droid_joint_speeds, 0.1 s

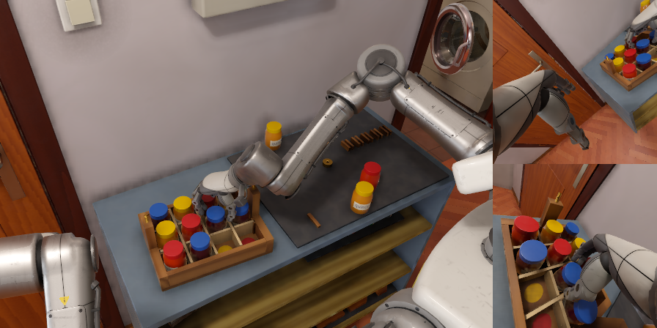R joints 103 28 -105 106 53 -52 96, 620 126 96, 0 0 -100, 91 42 0, 59, tips 12 13 134, 25 88 135, 7 88 135, -11 47 60. L joints 20 80 14 111 88 -87 7, 548 517 265, 0 0 -100, -94 34 0, 104, tips 9 10 133, 25 -112 135, 7 -113 135, -11 -113 131. Torso joints 634. Base. Camera 18 555 944, 55 -49 -68, -65 -76 2

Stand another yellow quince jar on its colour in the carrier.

[0.09, 0.04, 0.05, 0.04, 0.13, -0.02, -0.06, 0.43, 0.000, 0.000, 0.000, 0.000, 0.000, 0.000, 0.000, 0.000, 0.000, 0.000, -0.015, 0.055, -0.01, 0.00, 0.01, 0.00, 0.00, 0.00, 0.00, 0.00, 0.000, 0.000, 0.000, 0.000, 0.000, 0.000, 0.000, 0.000, 0.000, 0.000, 0.000, 0.000, 0.002, 0.000, 0.000, 0.00]
